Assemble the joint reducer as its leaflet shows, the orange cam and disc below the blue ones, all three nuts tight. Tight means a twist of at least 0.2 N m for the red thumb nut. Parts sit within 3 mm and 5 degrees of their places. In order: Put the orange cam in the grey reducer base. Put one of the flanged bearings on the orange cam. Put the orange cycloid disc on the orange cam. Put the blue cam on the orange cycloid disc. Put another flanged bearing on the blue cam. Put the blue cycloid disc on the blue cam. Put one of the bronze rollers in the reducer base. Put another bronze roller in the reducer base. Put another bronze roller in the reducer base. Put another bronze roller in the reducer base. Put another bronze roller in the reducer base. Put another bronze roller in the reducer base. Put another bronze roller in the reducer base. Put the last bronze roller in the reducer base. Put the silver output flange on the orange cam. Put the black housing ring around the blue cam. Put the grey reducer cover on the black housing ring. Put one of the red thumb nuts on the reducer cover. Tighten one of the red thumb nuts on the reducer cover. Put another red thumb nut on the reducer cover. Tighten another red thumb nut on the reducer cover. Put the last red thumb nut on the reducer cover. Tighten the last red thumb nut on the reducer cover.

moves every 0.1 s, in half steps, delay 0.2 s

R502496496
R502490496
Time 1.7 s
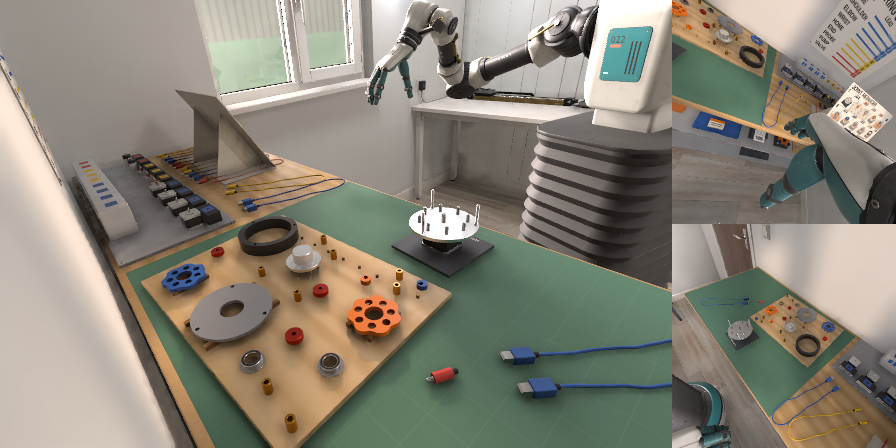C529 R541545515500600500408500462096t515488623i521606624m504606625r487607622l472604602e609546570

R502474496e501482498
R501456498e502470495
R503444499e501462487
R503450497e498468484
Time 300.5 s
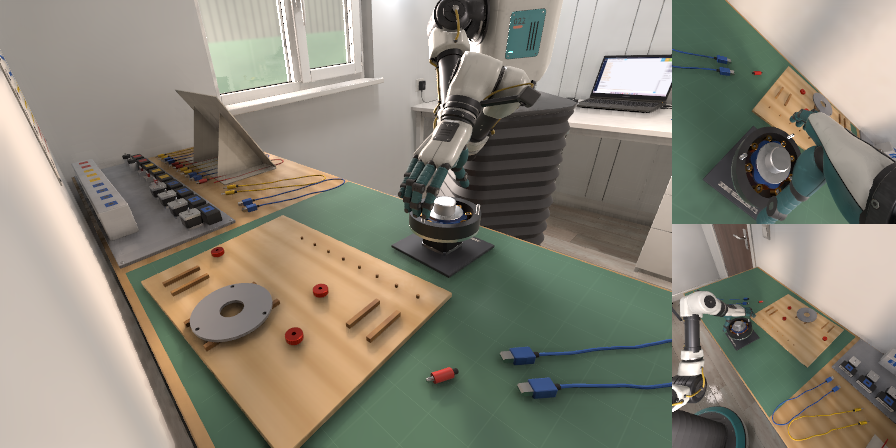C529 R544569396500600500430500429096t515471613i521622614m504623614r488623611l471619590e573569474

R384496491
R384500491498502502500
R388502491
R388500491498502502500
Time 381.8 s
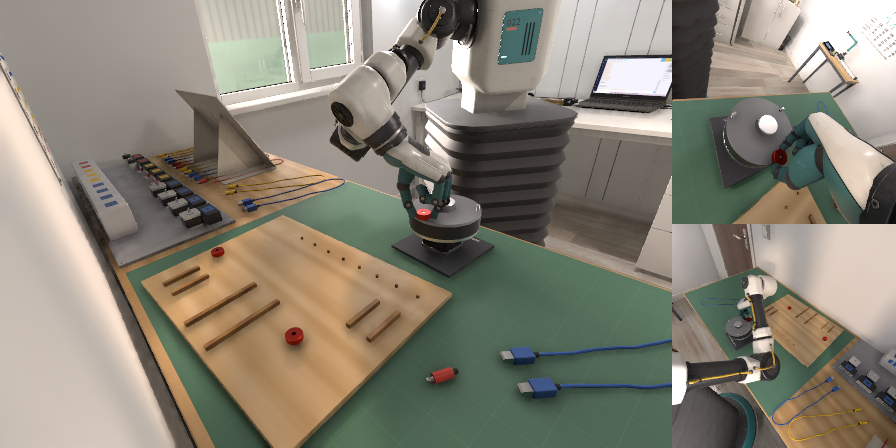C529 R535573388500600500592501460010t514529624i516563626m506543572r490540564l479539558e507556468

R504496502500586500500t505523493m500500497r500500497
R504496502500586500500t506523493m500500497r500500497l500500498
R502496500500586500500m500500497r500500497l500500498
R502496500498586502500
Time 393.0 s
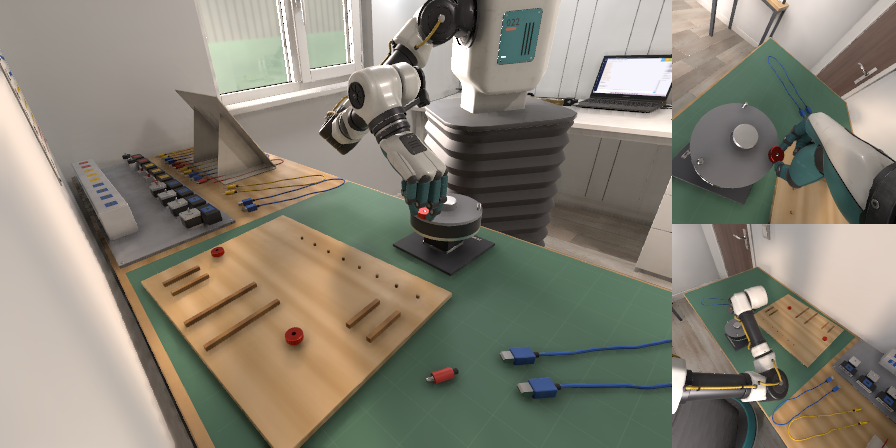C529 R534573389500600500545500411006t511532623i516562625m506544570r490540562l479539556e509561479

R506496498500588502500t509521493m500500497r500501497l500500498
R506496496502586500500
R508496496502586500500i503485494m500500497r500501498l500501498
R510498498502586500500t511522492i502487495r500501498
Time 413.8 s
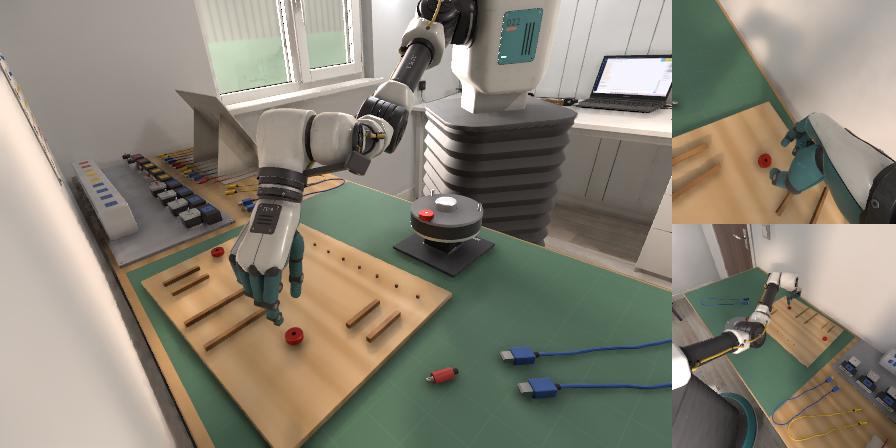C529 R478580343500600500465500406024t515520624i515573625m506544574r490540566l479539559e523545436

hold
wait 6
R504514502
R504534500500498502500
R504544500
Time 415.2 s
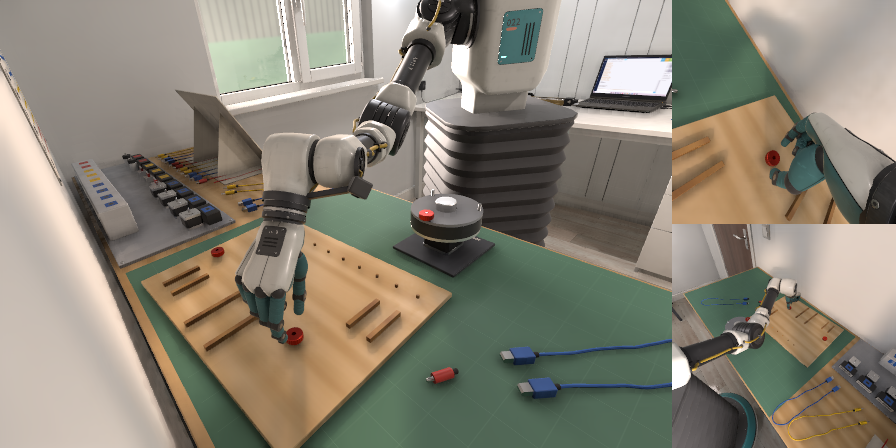C529 R478590343500600500466500406024t515520624i515573625m506544574r490540566l479539559e525547436

R502514502
hold
hold
hold
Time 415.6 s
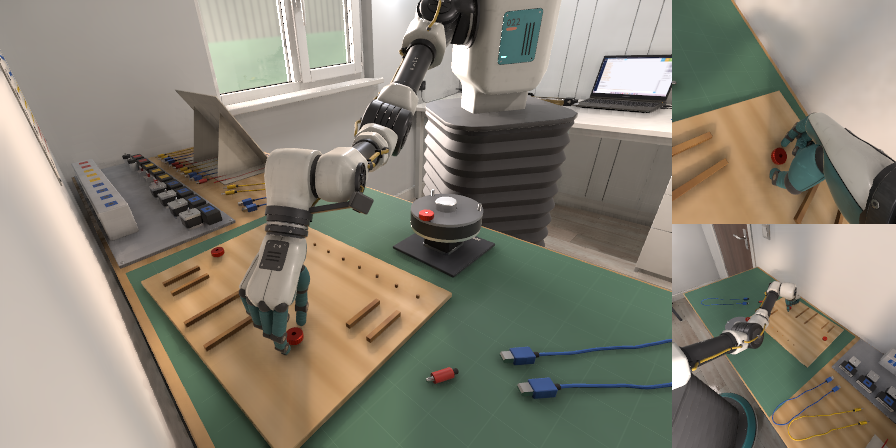C529 R479594343500600500466500406023t515520624i515573625m506544574r490540566l479539559e526547435

R502496504t500504500i499496500
hold
Rt500504500i500495500
Rt500503500i500495500
Rt500503500i500495500
Rt500503500i500495500
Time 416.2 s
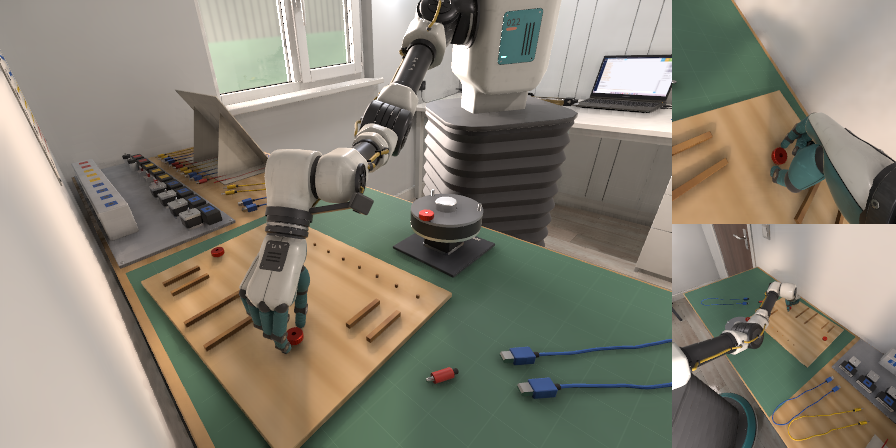C529 R478594343500600500466500406017t515524624i515569625m506543574r490540566l479539559e526547436

Rt500503500i500494500
Rt500503500i501494500
Rt500499500i500498499
Rt500504499i501495498m500500499l500500499
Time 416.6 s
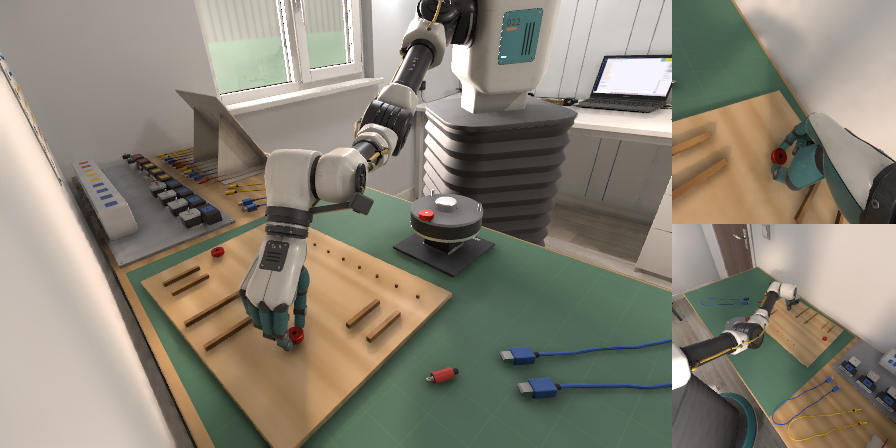C529 R478593343500600500466500406012t515527624i515565626m506544574r490540566l479539559e526547436

Rt501509498i501491497m500500497r500500497l500500497
R504496502i501492498
Rm500500497r500500497
Rm500500497r500500497l501501498
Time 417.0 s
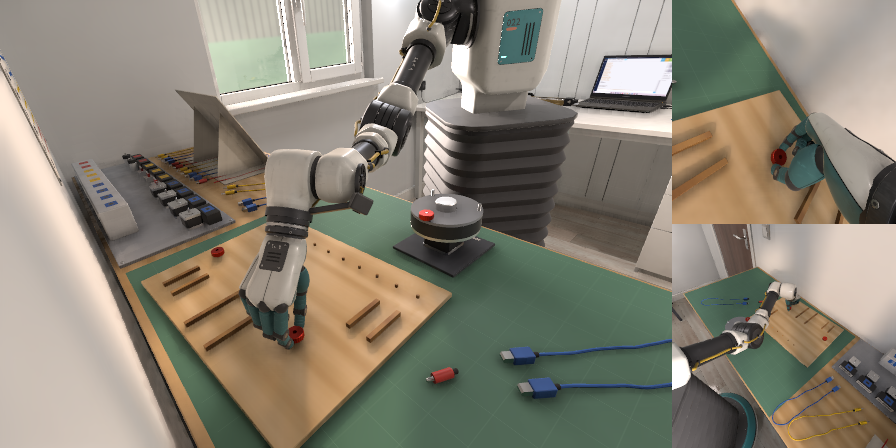C529 R478594343500600500466500406011t515527624i515562625m506544573r490540564l479539558e526547436

R502486502m500500497l501501498
R502470502m500500497r500500497l501501498
R506448502500494500500m500500497r500500497l500500498
R514434504500482500500
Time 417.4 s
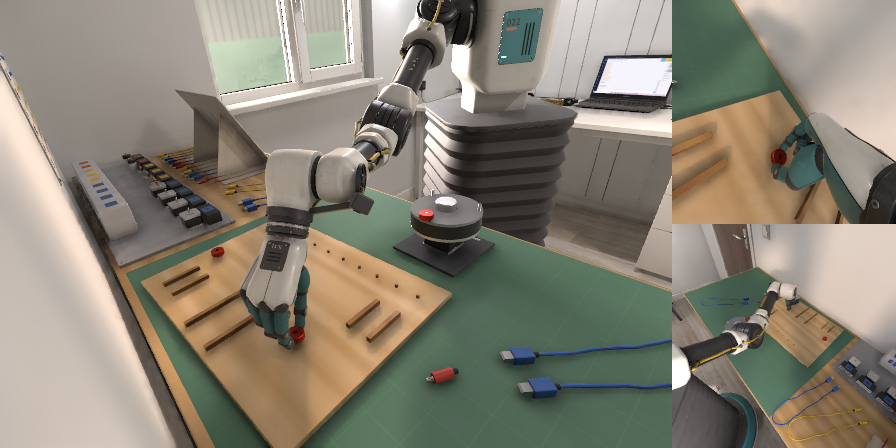C529 R479593343500600500466500406011t515527624i515563625m507544569r490540561l479540555e525547436

R530432505500472500500m500500497r500501497l500500498
R550442505500464500500
R566454504500462500500m500500497l500501498
R574466504500460498500
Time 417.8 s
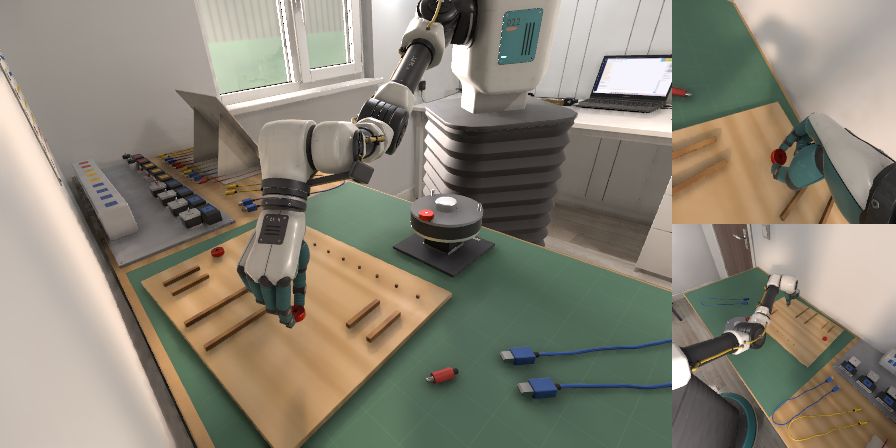C529 R483581343500600500479500402011t515527624i515563625m507544566r490541558l479540553e523546437

R578476504500460498500m500501498r499501499
R578480504500460500500
R580482504500460500500
R580484504500462498500
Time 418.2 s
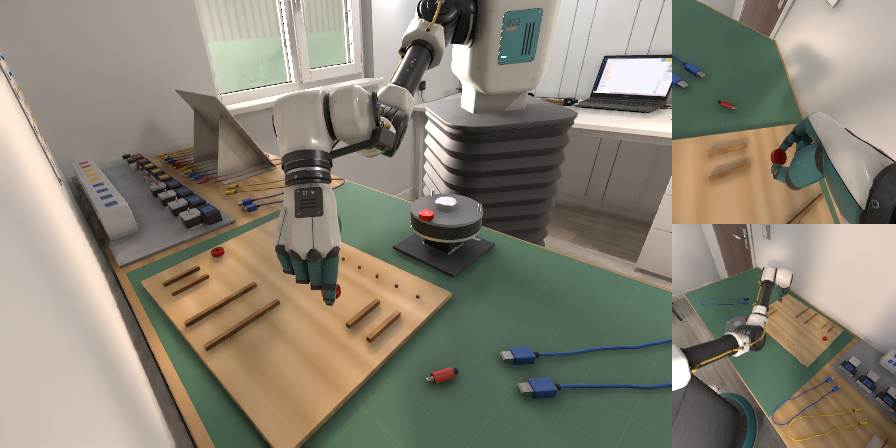C529 R499574344499600500511500401012t515527624i515563625m507545563r490542556l478541551e525549438

R580486506500462498500
R580484506500460498500
R580484504502460500500
R580484504502460500500
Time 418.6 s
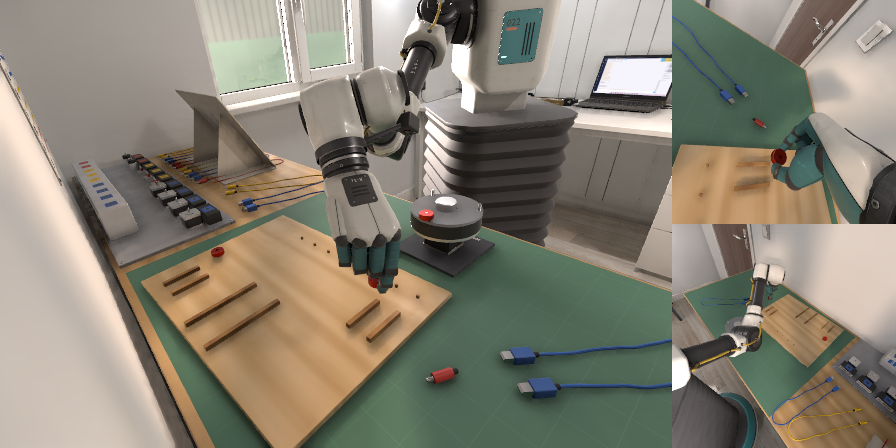C529 R513572344500600500534500406012t515527624i515563625m507545563r490542556l478541551e529551436

R582484504500460500500
R582482504500460498500
R580484504500462498500
R580484504500462500500
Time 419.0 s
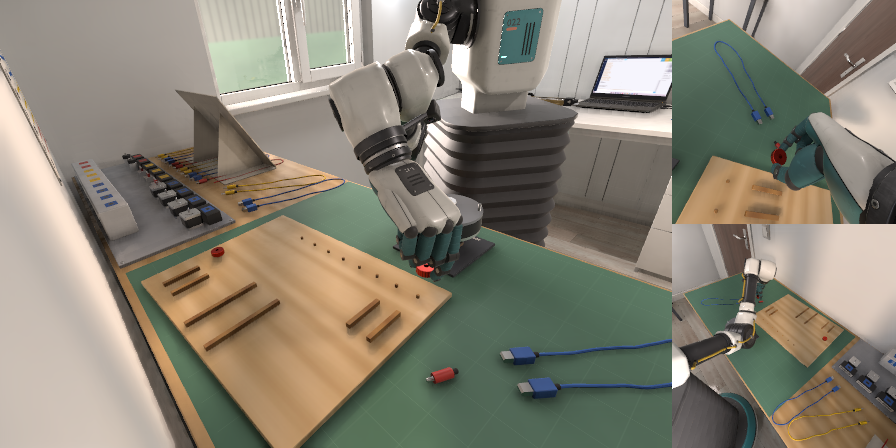C529 R532569345500600500562500422012t515527624i515563625m507545563r490542556l478541551e536550432

R580484504500462500500
R580484504500460500500
R574486504500462498500
R564486506500468500500
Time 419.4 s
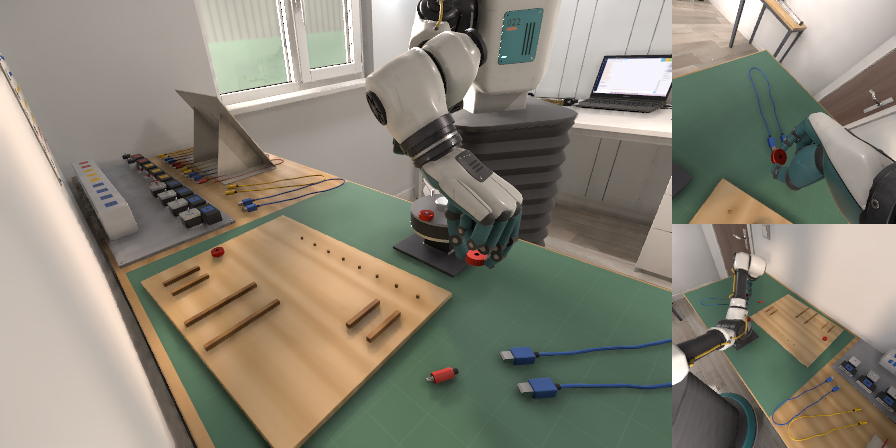C529 R548567345499600500581500442012t515527624i515563625m507545563r490542556l478541551e545548428

R546488505500478500500
hold
R506496502
hold
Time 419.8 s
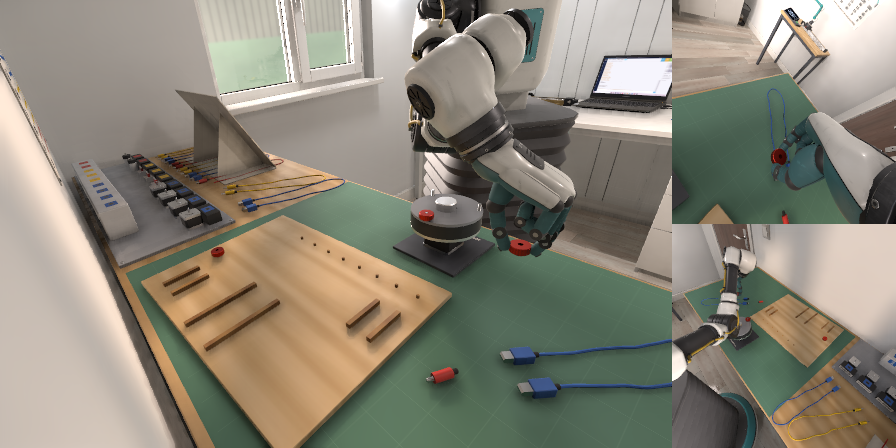C529 R557565346500600500590500456012t515527624i515563625m507545563r490542556l478541551e550546425

hold
hold
B494498503
B484494508
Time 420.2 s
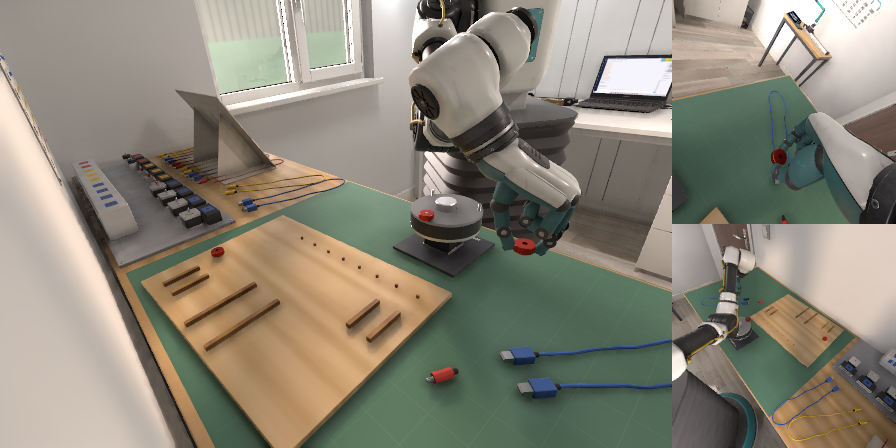C529 R557565346500600500590500456012t515527624i515563625m507545563r490542556l478541551e550546425

B474490513
B465486517
B456483520
B451481523
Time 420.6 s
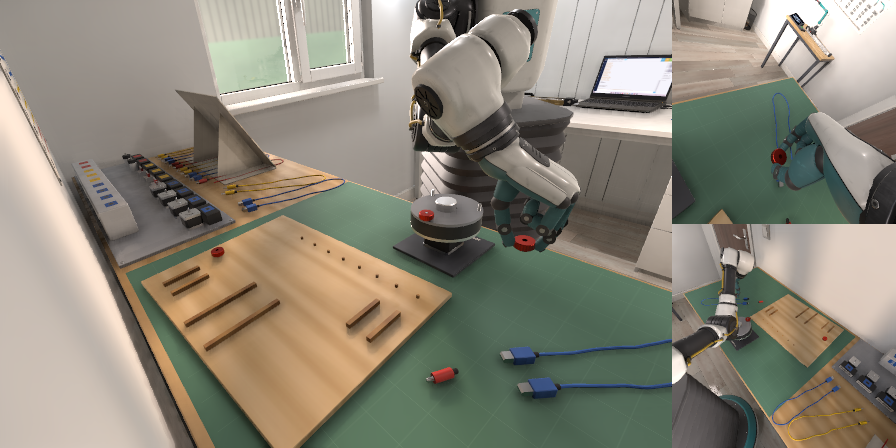C529 R558566352500600500591500459012t515527624i515563625m507545563r490542556l478541551e548547434

B448480525
B447479526
B449480525
B453482523
